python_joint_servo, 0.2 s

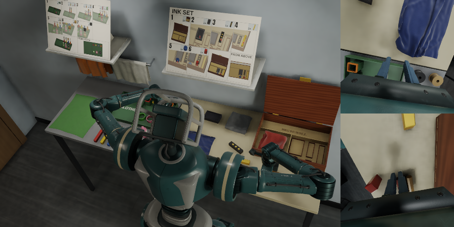R joints 72 77 -103 125 68 -67 -36, 313 -313 22, 0 1 -100, 100 -1 0, 7. L joints 82 59 -95 100 93 -71 -51, 454 259 92, -1 -21 -98, -100 0 1, 36. Torso joints 428. Base. Camera -568 -419 1512, 56 36 -75, 39 -91 -15
right.servo_j([1.257, 1.337, -1.804, 2.188, 1.181, -1.176, -0.628])
right.gripper.move(0.007)
left.servo_j([1.430, 1.033, -1.664, 1.753, 1.630, -1.238, -0.884])
left.gripper.move(0.036)
torso.move(0.428)
base.move(0.000, 0.000, 0.000)

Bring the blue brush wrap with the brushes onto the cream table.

right.servo_j([1.282, 1.349, -1.781, 2.214, 1.209, -1.218, -0.628])
right.gripper.move(0.012)
